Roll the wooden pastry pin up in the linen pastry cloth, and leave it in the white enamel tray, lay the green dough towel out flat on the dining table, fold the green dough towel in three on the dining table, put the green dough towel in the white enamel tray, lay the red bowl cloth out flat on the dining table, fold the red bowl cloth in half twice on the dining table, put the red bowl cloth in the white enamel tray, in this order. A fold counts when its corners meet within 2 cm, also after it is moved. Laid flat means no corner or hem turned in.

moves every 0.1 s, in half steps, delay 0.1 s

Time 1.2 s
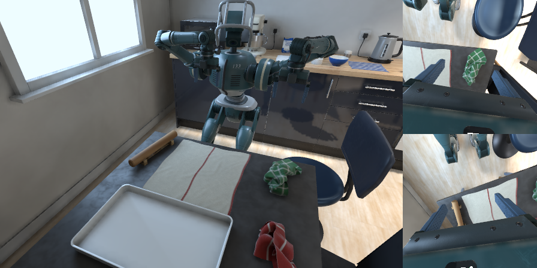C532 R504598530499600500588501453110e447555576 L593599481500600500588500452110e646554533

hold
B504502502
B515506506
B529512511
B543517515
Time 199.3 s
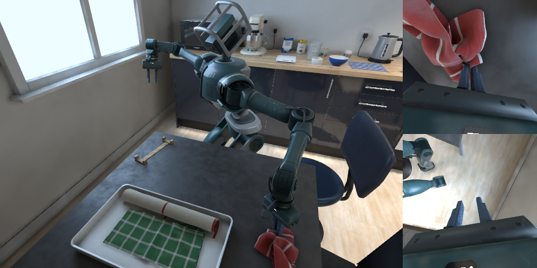C532 R423618589493599484402490482030e456585663 L563674371506599489453512587006e594604442

hold
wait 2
L500498500
L501492498502500501500
L501484498502500501495
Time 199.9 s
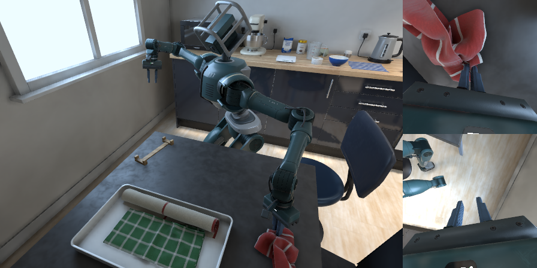C532 R423618589493598484402490482030e456585663 L563674371506599489453512587006e594603442

L499476497502500501500
L498468499504500502500e497500496
L499458497505500503500e498500499
L497448496505500503500
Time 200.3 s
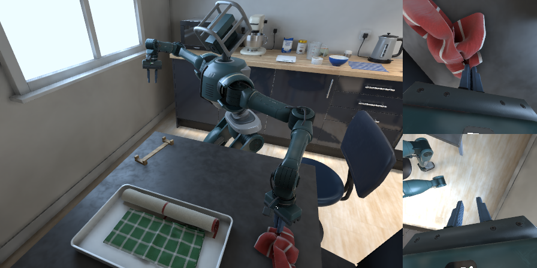C532 R423617589493599484402490482030e456584663 L563669370505599491452510587002e594603442

L497440496505500503500
L495430497504502505500
L494422499503504506500
L492416502501508507500e499490502
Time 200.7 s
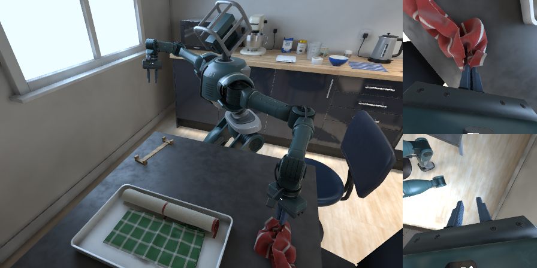C532 R423618589493599484402490482030e456584663 L563657370502600495453506588002e593600441

L491414504499510506500e499492502
L489412508494512506500e504490505
Re500500500 L485408510492514507500e508488506
L484406514488518510500e511476513
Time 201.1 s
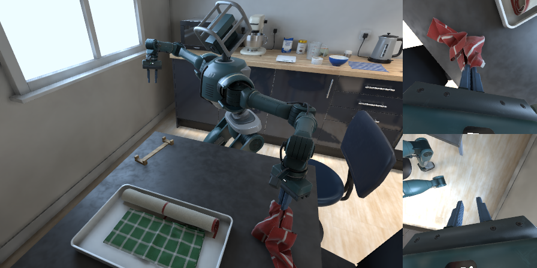C532 R423618588493599484402490482030e456585663 L561639371497600494459505591002e593598441

L482406517486520509500e515464519
L475404521482522508500e518452526
L468408526482522508500
L463412530482522508500e512466520
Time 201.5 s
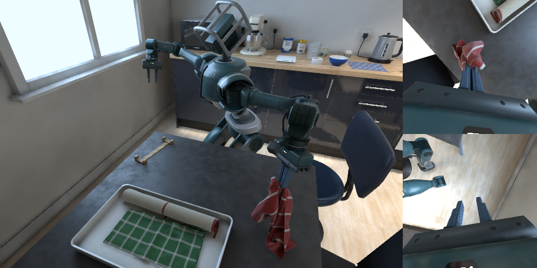C532 R423618589493599484402490482030e456585663 L557619374490598484471512595002e596591445

L457418534485522508500e508466518
L449424536486520506500
L442428541486520506500
L435434545486518506500
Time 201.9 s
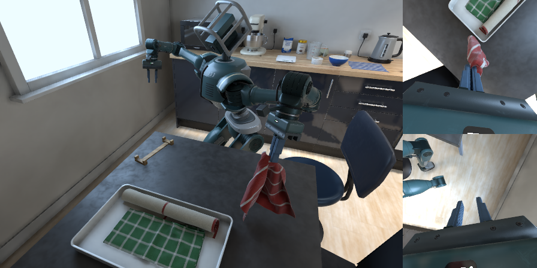C532 R423617589493599484402490482030e456584663 L548601381482595475485523596002e597584448

L431438549487516507500e493476501
L422446554490514506500e488464501
L416452555491514504500e484466496
L414458556491514504500
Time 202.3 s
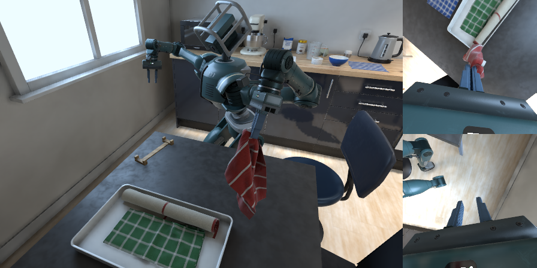C532 R423618589493599484402490482030e456585663 L533588391475591468495531595002e596579448

L413464558491512504500
L412470560493510505500
L409476560494510503500
L409482560494508503500
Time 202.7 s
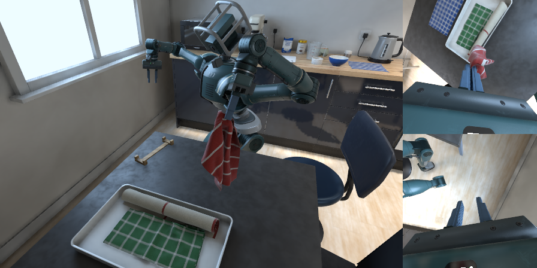C532 R423618589493599484402490482030e456585663 L515580404470589465502538593002e590573445

L408486562495506504500
L405490563496506503500
L405494563496506503500
L406496561496506503500
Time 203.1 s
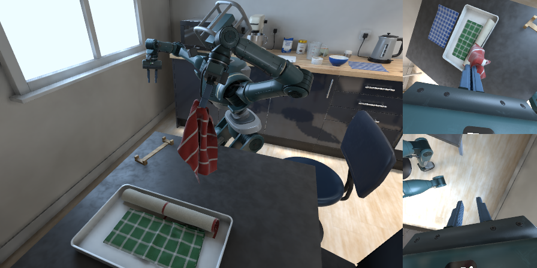C532 R423618589493599485402490482030e456585663 L496577417467587463506541591002e580565441

L405496563496506503500e437442503
L405496563496504503500
L404496562496504503500
L403494564496506503500e422442522
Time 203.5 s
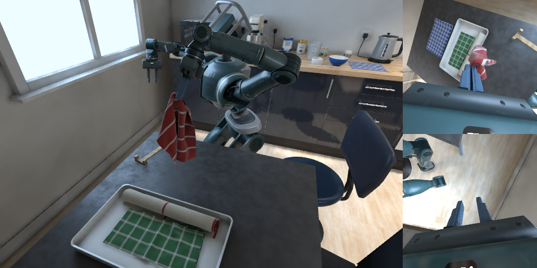C532 R423617588493599485402490482030e456584663 L476577430465586462509544590002e567552442

L404496565496506503500e410462507
L405496563496504503500e403478498
L407496559496504503500e401486499
L415496554496504503500e408492503
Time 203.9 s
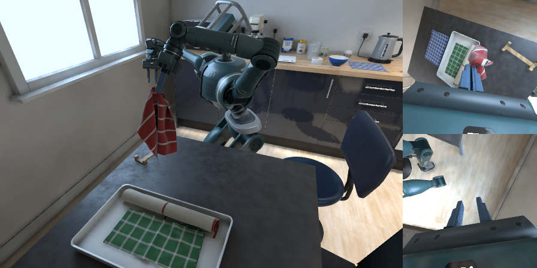C532 R423618588493599485402490482030e456584663 L457576444463584461511546588002e548542445

L424496550496504503500e413494506
L435496542496504503500e425502505
L445496536e432508505
L455498528497502501500e444510502
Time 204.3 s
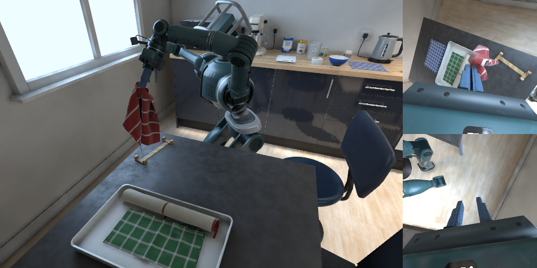C532 R423617589493599484402490482030e456584663 L441575454461583460513548587002e530541446

L465498522497502501500e456508502
L476500515e470508500
L486500509e480508499
L494500503
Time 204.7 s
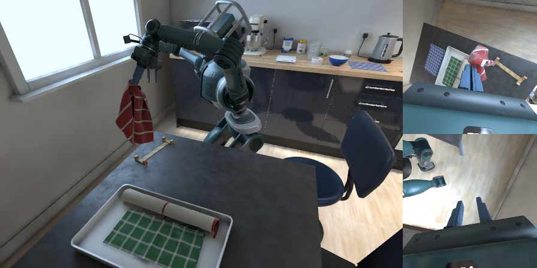C532 R423618589493599484402490482030e456584663 L433575459460582459514549586002e520543447

hold
hold
hold
B500500501
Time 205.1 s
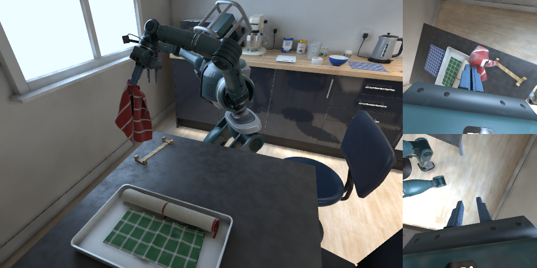C532 R423618589493599484402490482030e456584663 L432575460460582459514550586002e519544447

B500500507
B499500517
B499499528
B499499538
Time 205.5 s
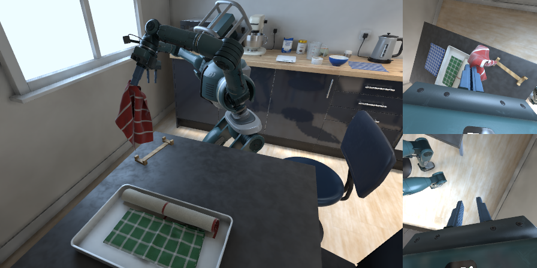C532 R422618586493598484403490480030e454584661 L434575458461582458512550586002e521544446

B498499548
B498499557
B498499565
B498499571
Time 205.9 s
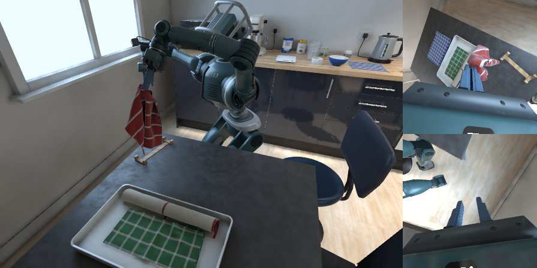C532 R420618574495599484405490469030e441584650 L446575448466582454503550587002e537544446

B497499576
B497498579
B497498582
B497498583
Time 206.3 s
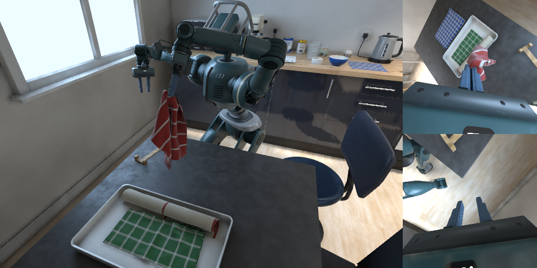C532 R420618550498599483414490450030e424584628 L472575432476582448484549585002e561544450

B497499583
B497499581
B497498577
B498498571
